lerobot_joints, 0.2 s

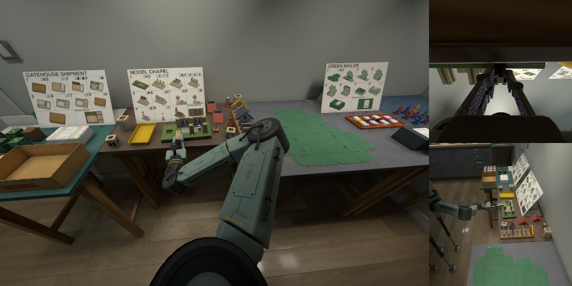R joints 36 101 -124 130 -13 -92 -57, 787 125 874, 100 5 0, -5 100 0, 21. Torso joints 610. Base. Head -5 43. Camera 239 -7 1345, 73 -7 -68, -9 -100 0
{"j1.pos": 36.0, "j2.pos": 100.8, "j3.pos": -123.9, "j4.pos": 129.8, "j5.pos": -13.2, "j6.pos": -91.6, "j7.pos": -57.2, "grip.pos": 18, "t1.pos": 610.0, "forward.pos": 0.0, "left.pos": 0.0, "turn_left.pos": 0.0, "pan.pos": -5.1, "tilt.pos": 42.7}

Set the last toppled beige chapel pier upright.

{"j1.pos": 36.7, "j2.pos": 101.9, "j3.pos": -122.4, "j4.pos": 131.0, "j5.pos": -11.9, "j6.pos": -91.5, "j7.pos": -57.8, "grip.pos": 0, "t1.pos": 610.0, "forward.pos": 0.1, "left.pos": 0.0, "turn_left.pos": 0.0, "pan.pos": -5.1, "tilt.pos": 42.7}
